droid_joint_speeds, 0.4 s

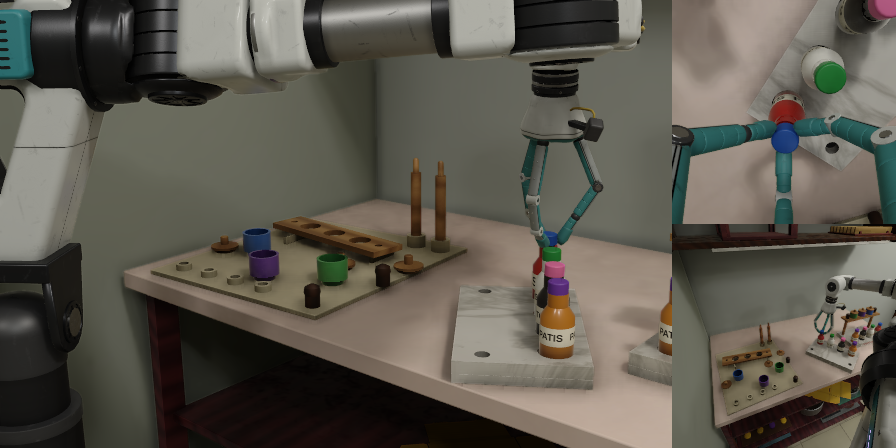R joints 73 107 -78 95 -85 79 77, 326 -625 116, 8 -1 -100, -1 100 -1, 18, tips 0 -14 198, 14 8 197, -14 8 198. Torso joints 369. Base. Camera -901 -482 467, 96 12 -26, 12 -99 -3

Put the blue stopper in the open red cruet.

[0.00, 0.00, 0.00, 0.00, 0.00, -0.01, 0.00, 0.98, 0.000, 0.000, 0.000, 0.000, 0.000, 0.000, 0.000, 0.000, 0.000, 0.000, 0.000, 0.000, 0.000]
